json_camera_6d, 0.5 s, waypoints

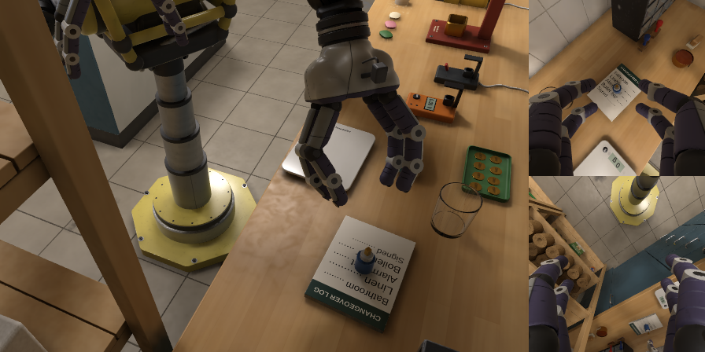R -292 -274 908, 1 69 72, 85 -39 36, 202, tips 29 -117 235, 29 116 235, -29 116 235, -29 -116 235. L 172 12 749, 17 97 18, -96 21 -18, 89, tips 29 58 234, 29 -57 235, -29 -57 235, -29 57 235. Camera 733, -1 -70 -72
{"right": {"position": [-0.292, -0.274, 0.908], "rotation": [-0.533, -0.606, 0.591, 0.846, -0.389, 0.364], "gripper": 0.202, "thumb": [0.029, -0.117, 0.235], "index": [0.029, 0.116, 0.235], "middle": [-0.029, 0.116, 0.235], "ring": [-0.029, -0.116, 0.235]}, "left": {"position": [0.172, 0.012, 0.749], "rotation": [0.210, 0.142, -0.967, -0.962, 0.206, -0.178], "gripper": 0.089, "thumb": [0.029, 0.058, 0.234], "index": [0.029, -0.057, 0.235], "middle": [-0.029, -0.057, 0.235], "ring": [-0.029, 0.057, 0.235]}}

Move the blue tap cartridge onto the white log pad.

{"right": {"position": [-0.292, -0.274, 0.908], "rotation": [-0.533, -0.605, 0.592, 0.846, -0.387, 0.367], "gripper": 0.202, "thumb": [0.029, -0.117, 0.235], "index": [0.029, 0.116, 0.235], "middle": [-0.029, 0.116, 0.235], "ring": [-0.029, -0.116, 0.235]}, "left": {"position": [0.165, -0.019, 0.752], "rotation": [0.212, 0.160, -0.964, -0.963, 0.204, -0.178], "gripper": 0.100, "thumb": [0.029, 0.063, 0.235], "index": [0.029, -0.063, 0.235], "middle": [-0.029, -0.063, 0.235], "ring": [-0.029, 0.063, 0.235]}}
